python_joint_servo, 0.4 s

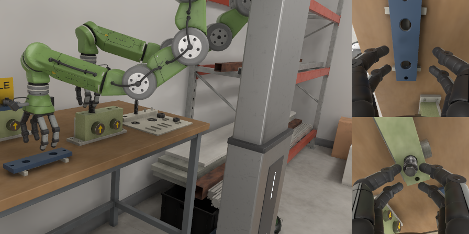R joints -40 36 19 48 133 130 11, 516 164 143, 0 0 -100, -95 31 0, 28, tips 18 -21 146, 18 22 147, -18 21 146, -18 -21 146. L joints 31 -8 46 65 133 130 -78, 436 414 68, 0 0 -100, 100 0 0, 70, tips 18 44 147, 18 -42 147, -18 -42 147, -18 43 147. Torso joints 834. Base. Camera -428 957 426, 54 -80 -25, -81 -58 9
right.servo_j([-0.692, 0.628, 0.339, 0.837, 2.326, 2.261, 0.195])
right.gripper.move(0.028)
right.move_thumb(0.018, -0.021, 0.146)
right.move_index(0.018, 0.022, 0.147)
right.move_middle(-0.018, 0.021, 0.146)
right.move_ring(-0.018, -0.021, 0.146)
left.servo_j([0.547, -0.135, 0.798, 1.143, 2.322, 2.271, -1.364])
left.gripper.move(0.070)
left.move_thumb(0.018, 0.044, 0.147)
left.move_index(0.018, -0.042, 0.147)
left.move_middle(-0.018, -0.042, 0.147)
left.move_ring(-0.018, 0.043, 0.147)
torso.move(0.834)
base.move(0.000, 0.000, 0.000)

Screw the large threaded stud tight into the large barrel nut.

right.servo_j([-0.707, 0.516, 0.504, 0.790, 2.322, 2.272, -0.738])
left.move_thumb(0.018, 0.043, 0.147)
left.move_index(0.018, -0.043, 0.147)
left.move_middle(-0.018, -0.043, 0.147)
